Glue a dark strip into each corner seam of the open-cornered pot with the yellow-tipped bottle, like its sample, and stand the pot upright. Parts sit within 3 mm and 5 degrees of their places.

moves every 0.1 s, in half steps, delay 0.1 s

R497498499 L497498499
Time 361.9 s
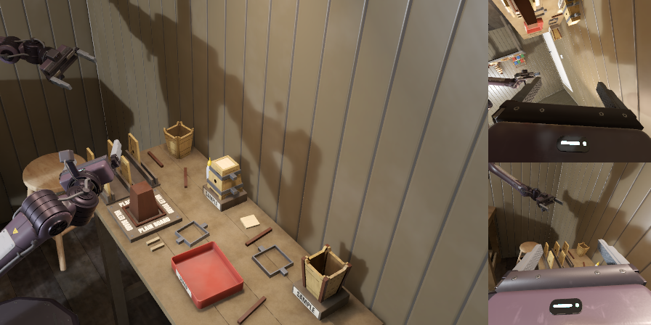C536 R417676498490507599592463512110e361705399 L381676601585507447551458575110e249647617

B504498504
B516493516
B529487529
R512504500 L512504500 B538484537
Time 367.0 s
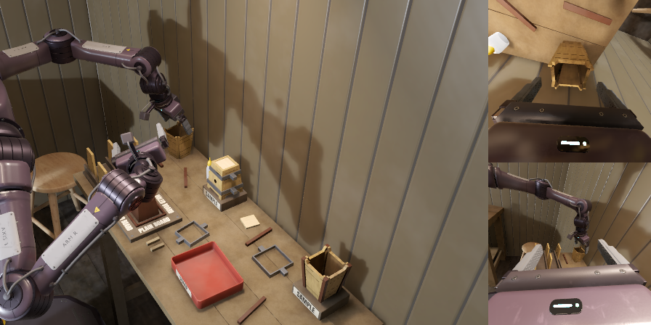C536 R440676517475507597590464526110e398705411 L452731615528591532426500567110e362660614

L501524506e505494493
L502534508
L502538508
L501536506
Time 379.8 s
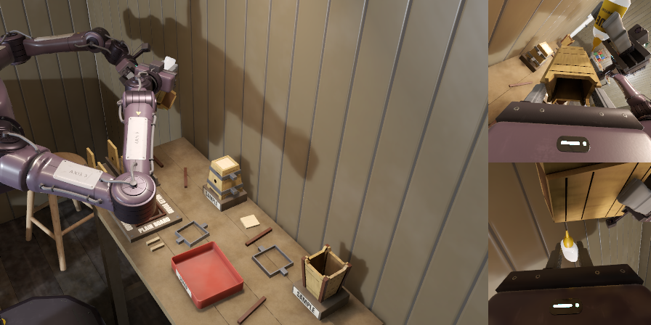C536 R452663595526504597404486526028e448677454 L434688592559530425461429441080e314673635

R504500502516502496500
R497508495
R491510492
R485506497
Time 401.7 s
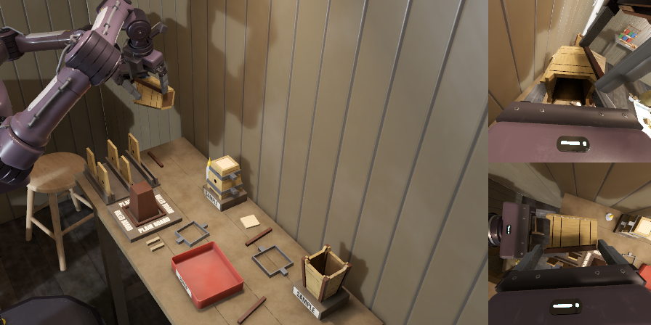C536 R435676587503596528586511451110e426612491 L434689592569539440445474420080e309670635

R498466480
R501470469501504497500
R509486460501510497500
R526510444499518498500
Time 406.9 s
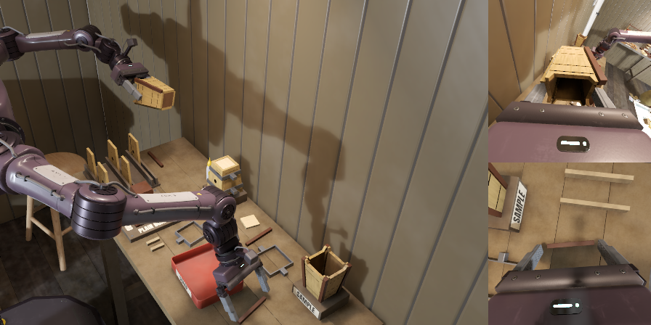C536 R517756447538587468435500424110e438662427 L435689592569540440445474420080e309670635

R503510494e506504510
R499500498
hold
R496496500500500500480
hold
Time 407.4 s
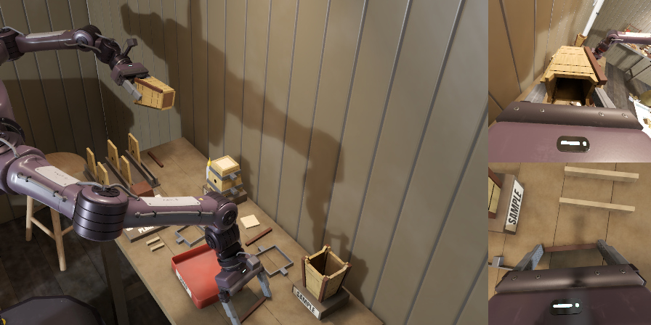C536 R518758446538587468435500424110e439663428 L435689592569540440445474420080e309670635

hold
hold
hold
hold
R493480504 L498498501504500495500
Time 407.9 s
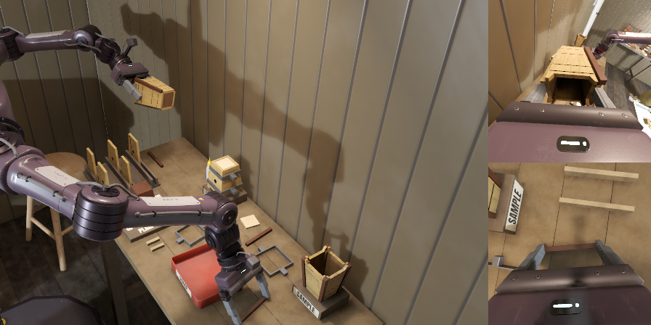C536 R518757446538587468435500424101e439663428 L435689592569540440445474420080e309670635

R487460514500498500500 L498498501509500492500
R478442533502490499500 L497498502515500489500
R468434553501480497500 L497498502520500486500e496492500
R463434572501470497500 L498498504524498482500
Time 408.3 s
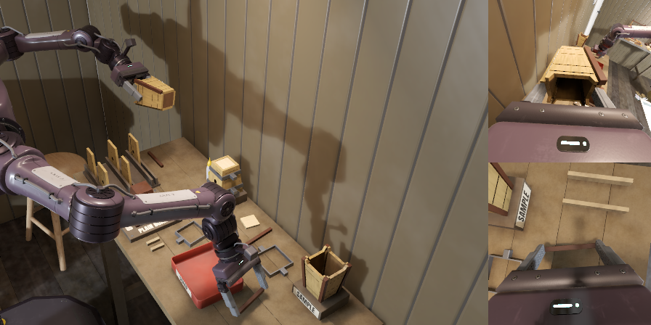C536 R515748452540587471439501420101e435661423 L435689592572541443444485419080e308669635

R459442586501464497500 L498498504526500481500
R458446591502462496500 L498500504529500479500
R459446593502462496500 L500498504534500476500
R458446591501462497500 L499498503536500475500
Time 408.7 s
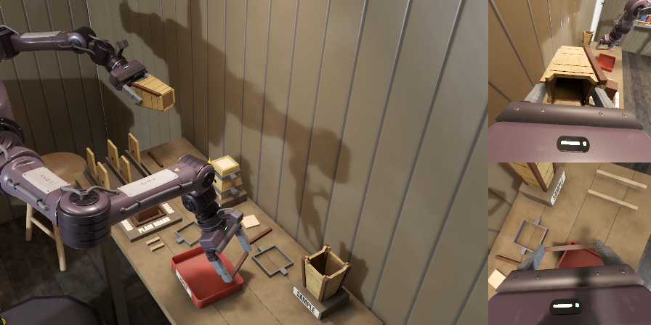C536 R507737468548586482460503408101e433660421 L435689593577541451444508418080e305669635

R458446591501462497500 L499498503536500475500
R458446591502462496500e511480515 L500498504534500476500
R456444592503462498500 L499496503534500474500
R453446591503464501500 L499496503534500474500
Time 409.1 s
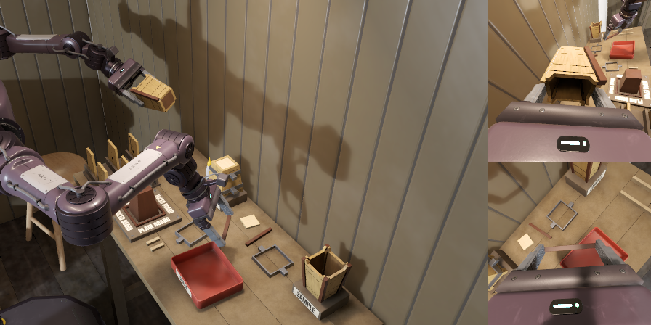C536 R498725488553584498489505401101e434658422 L436689594584538462448540425080e302669635

R449448589501464502500 L498496504534500476500
R449446589501466502500 L499496503536500475500
R448446587499466503500e519458542 L498496501536500475500e492502498
R447446588499466503500e515440547 L498496501536500475500
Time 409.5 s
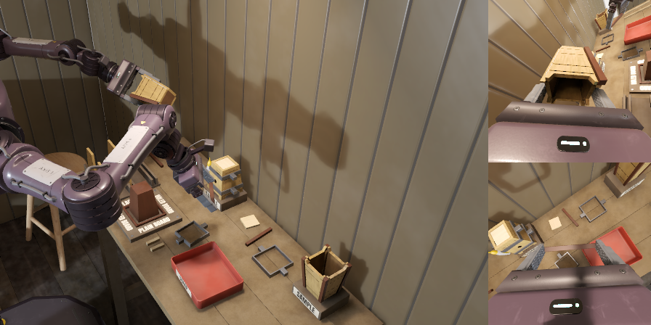C536 R487714508551585513516506401101e437653427 L436689594591530471459568440080e299670634

R446446586499468505500e512436549 L498492501534500474500
R444446583497470506500e507434553 L498496501531500478500
R443446581497470506500e502436556 L498496501529500479500
R440448580498470508500e497436559 L498496501524500482500
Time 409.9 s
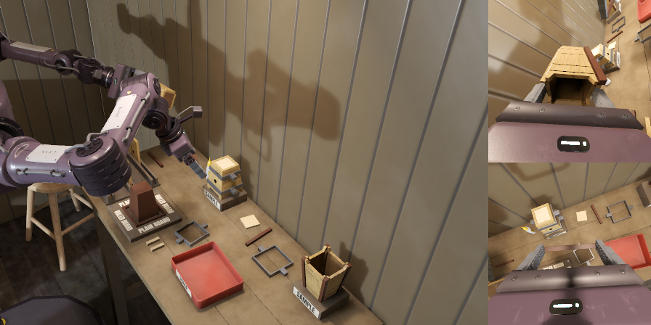C536 R474700530543587525542505410101e439636441 L436688595596518478475589463080e297672634

R440448580498472508500e496442562 L497496499520500486500
R439448579496472509500e489442566 L497494499516500488500
R437448580495472512500e484442569 L499498498513500490500
R436446578495474512500e483452572
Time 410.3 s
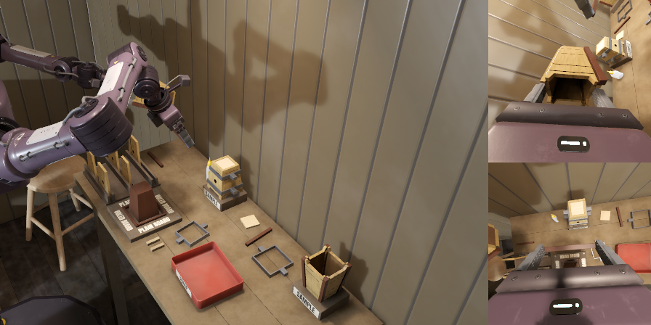C536 R463691545532590530559506419101e438625451 L436687595597512481483596476080e297672634

R438446577494474510500e484462573
R437448575494472510500e483468574
R437448575497472511500e479472576
R439450574497474511500e473472578
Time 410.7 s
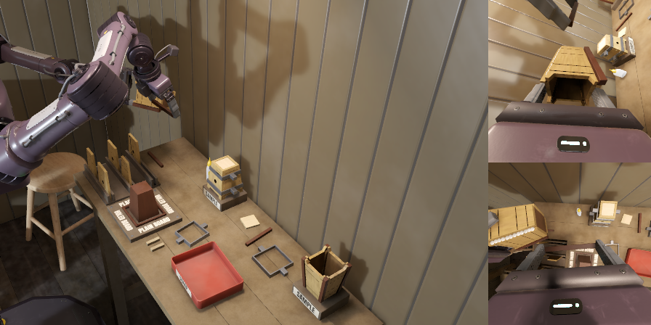C536 R449679563518594530574508433101e434616467 L437688595598511481485596478080e297673634

R442452572496476509500e459466577
R452466562495480507500e459472569
R468484548497484506500e473490557 L496498498
R485504534500490504500
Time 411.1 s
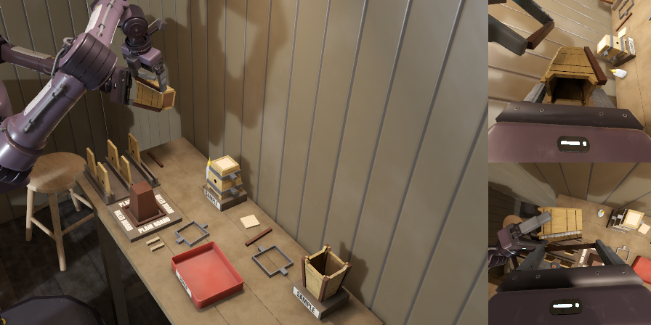C536 R436670579506596529584511447101e425609483 L436688595598511481485596478080e297673634

R498518522
R502514508 L501496495502500499500
hold
hold
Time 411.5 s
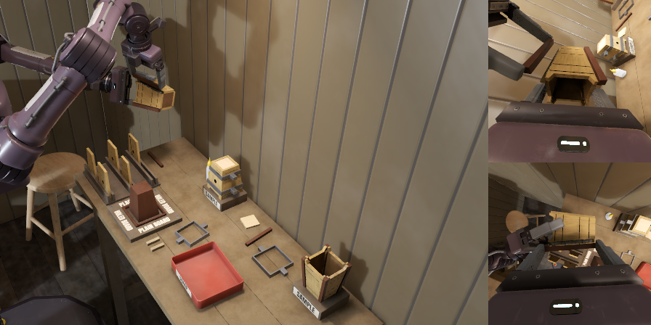C536 R435672585502596529586513450101e424610489 L437688595598511481485597479080e297673634

R498498497
hold
hold
hold
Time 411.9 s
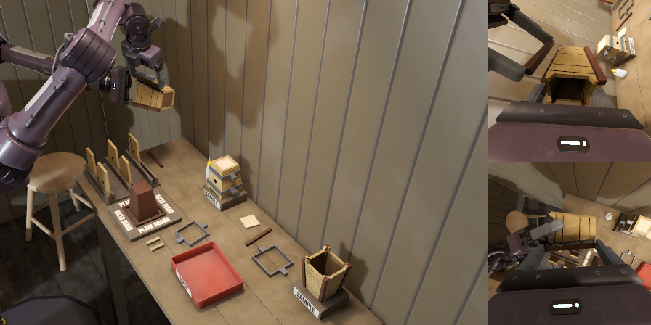C536 R434672585503596529586513450101e424610489 L436687595598510481486597479080e297673634

hold
hold
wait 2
R501500493
hold
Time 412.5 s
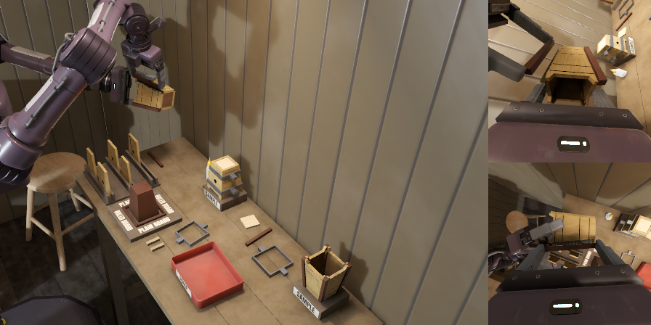C536 R434672585503596529586513450101e424610489 L436687595598510481486597479080e297673634

R501500493
hold
hold
hold
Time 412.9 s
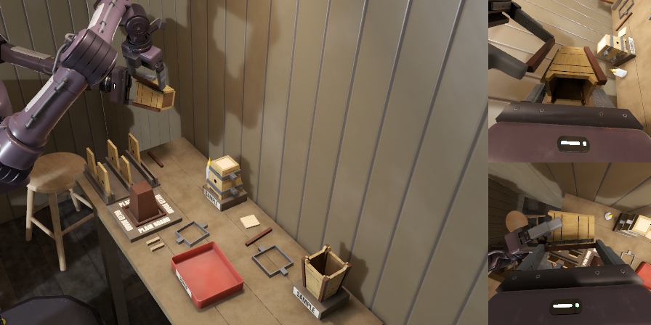C536 R435672585503596529586513450101e425610488 L436687595598510481486597479080e297673634

R500504500
R503512501498500501500
R503514501
R501512502
R501510502
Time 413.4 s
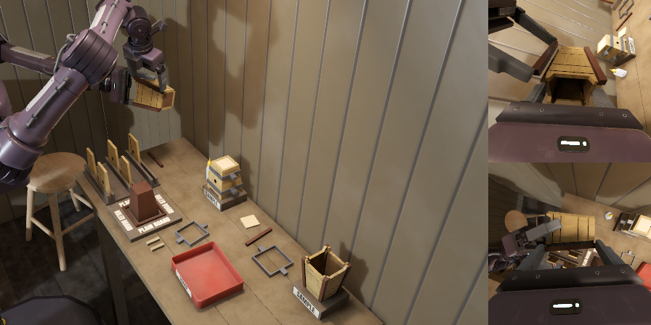C536 R435675586502596528586513450101e425611490 L436687595598510481486597479080e297673634

R501508502
R500504500
R499502498499500498500
R498500497
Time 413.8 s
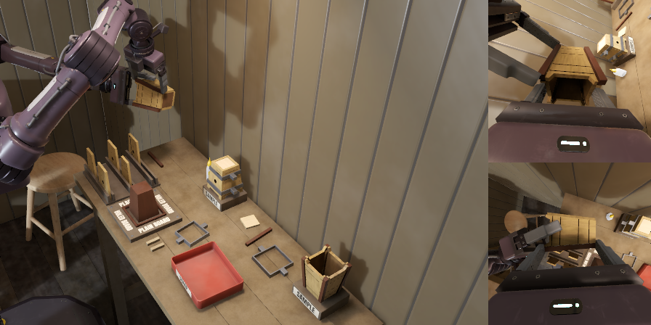C536 R436676587502596528586513450101e426611490 L436688596598511481485597479080e297673634

hold
hold
R498502497500500500510
hold
hold
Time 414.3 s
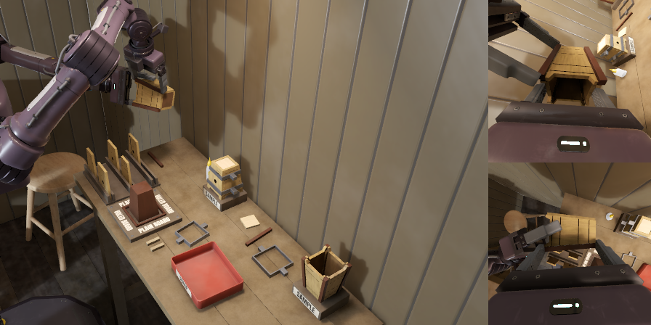C536 R436676586502596528586513450101e426612490 L436688595598510481485597479080e297673634

R499500498
hold
R500498496
hold
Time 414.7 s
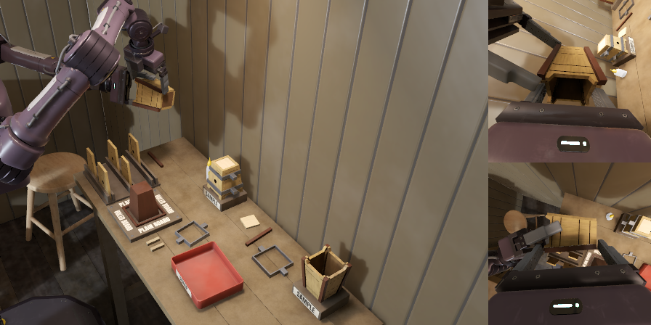C536 R436676587502596528586512450110e425612491 L436687595598510481486597479080e297673634

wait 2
R498488492
R495478487502500499460
R493474483502498499460
R491478480502496499460
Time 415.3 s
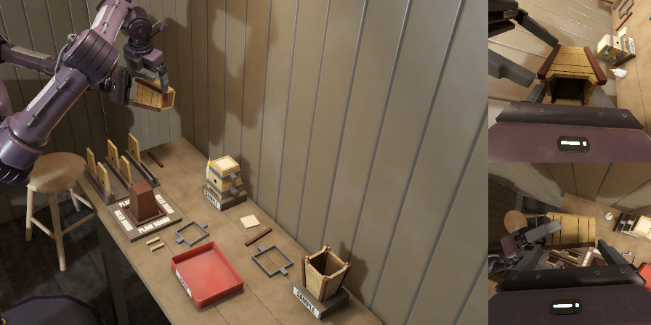C536 R435673585503596528586512450110e425610488 L436687595598510481486597479080e297673634

R489482476503494498500
R486486471503490498500
R479492464505484497460
R472500459509478495460
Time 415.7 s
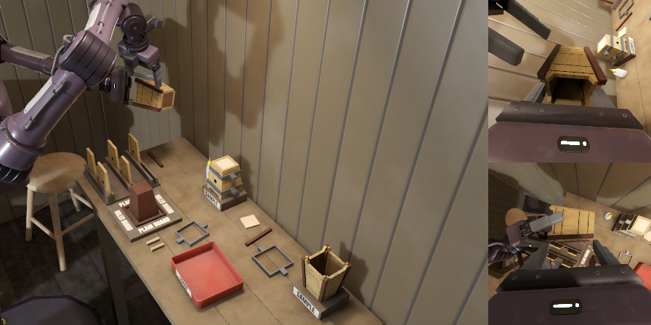C536 R432670580502595531589512457076e426609481 L436687595598510481486597479080e297673634

R466504453510476494460
R463504452510474494468
R461506448510472494500
R460508447512470493500e512520429
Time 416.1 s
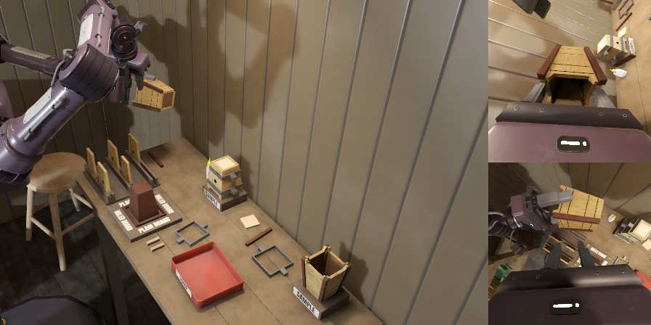C536 R426671572501593537596510473026e430611470 L436687595598510481486597479080e297673634

R459508445512470493500e509522428
R457508444512470493500e509528431
R458508446513470495500e508532433
R460510447510468494500
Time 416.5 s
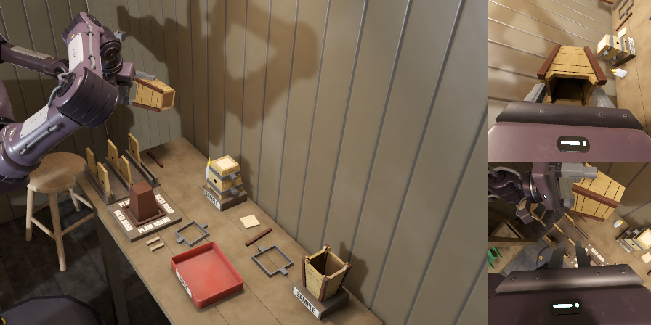C536 R416673559495588547600506499022e432618449 L436687595598510481486597479080e297673634

R461516448510466494500
R464522454512466493500
R468526461510468494500
R472530467508470493500
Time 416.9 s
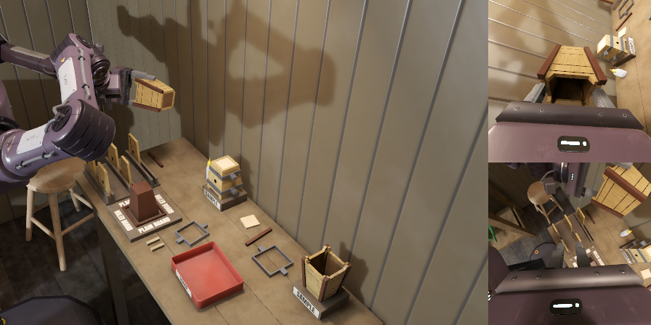C536 R409677549488585552598500521022e433625439 L436687595598510481485597479080e297673634

R481536479506472494500
R491542489504476495500
R502546503501480495500
R511548515498484497500e513496527
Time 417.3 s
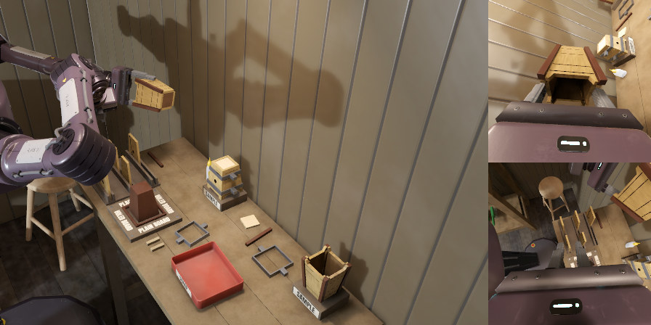C536 R405685545481583553591494542022e434633433 L436687595598510481485597479080e297673634

R517550525496488498500
R521550529497490495500
R523546533495494496500
R527544535495496499500
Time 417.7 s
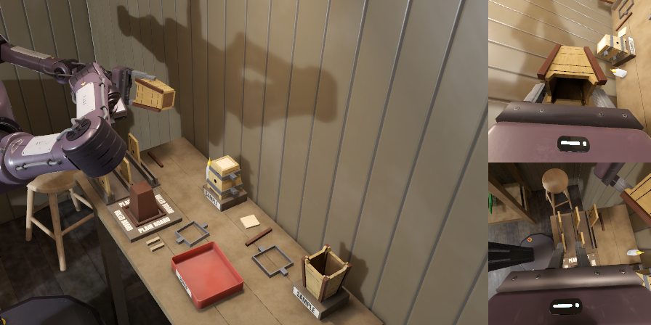C536 R409697551478585548585493552022e439632444 L436687595598511481485597479080e297673634

R528544537495496499500
R529544539495498499500
R529544539495498499500
R528542537495498499500e509498560
